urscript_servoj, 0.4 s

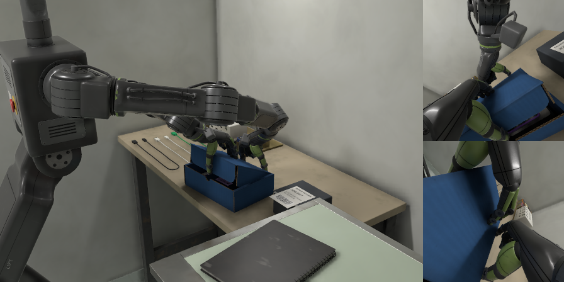R joints 82 27 -110 56 -41 52 82, 582 -131 865, 20 4 -98, -18 98 0, 54, tips 13 -1 125, 14 94 126, 6 44 72, -9 41 64, -21 40 58. L joints 60 -7 -86 85 12 -100 93, 472 -124 901, 18 3 -98, -97 -17 -19, 87, tips 15 6 124, 21 -96 126, 4 -96 125, -12 -99 122, -27 -96 106. Torso joints 460. Base. Camera -165 -1206 1495, 45 81 -38, 87 -50 -3
servoj([1.4367, 0.4761, -1.9126, 0.9771, -0.7166, 0.9030, 1.4347]) # right
rq_move(111) # right
set_thumb([0.013, -0.001, 0.125]) # right
set_index([0.014, 0.094, 0.126]) # right
set_middle([0.006, 0.044, 0.072]) # right
set_ring([-0.009, 0.041, 0.064]) # right
set_little([-0.021, 0.040, 0.058]) # right
servoj([1.0445, -0.1200, -1.5023, 1.4813, 0.2015, -1.7422, 1.6316]) # left
rq_move(24) # left
set_thumb([0.015, 0.006, 0.124]) # left
set_index([0.021, -0.096, 0.126]) # left
set_middle([0.004, -0.096, 0.125]) # left
set_ring([-0.012, -0.099, 0.122]) # left
set_little([-0.027, -0.096, 0.106]) # left
set_torso([0.460])
set_base([0.000, 0.000, 0.0000])

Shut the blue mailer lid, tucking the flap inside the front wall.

servoj([1.4348, 0.4729, -1.9127, 0.9711, -0.7162, 0.9081, 1.4315]) # right
rq_move(107) # right
set_thumb([0.015, 0.000, 0.125]) # right
set_index([0.015, 0.096, 0.126]) # right
set_ring([-0.009, 0.041, 0.065]) # right
set_little([-0.021, 0.040, 0.059]) # right
servoj([1.0872, -0.1120, -1.4978, 1.4358, 0.3919, -1.6940, 1.6344]) # left
rq_move(40) # left
set_thumb([0.015, 0.000, 0.126]) # left
set_index([0.021, -0.095, 0.126]) # left
set_middle([0.004, -0.096, 0.126]) # left
set_ring([-0.012, -0.100, 0.122]) # left
set_little([-0.028, -0.099, 0.104]) # left
set_torso([0.459])
